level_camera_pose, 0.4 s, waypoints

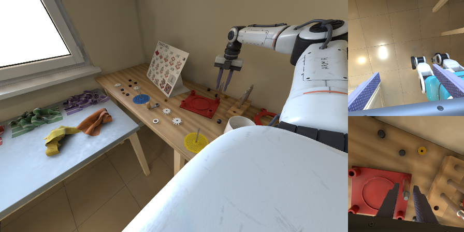R 278 347 616, 1 100 0, 85 0 -52, 34. L -323 157 -146, 0 100 0, 70 0 72, 128. Base. Head -46 43. Camera 465, 0 68 73, 100 0 0
R570587404501600500585500448034 L419539213500600500570500572128 B500500500 E500500

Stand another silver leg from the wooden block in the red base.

R571570402500600500585500448034
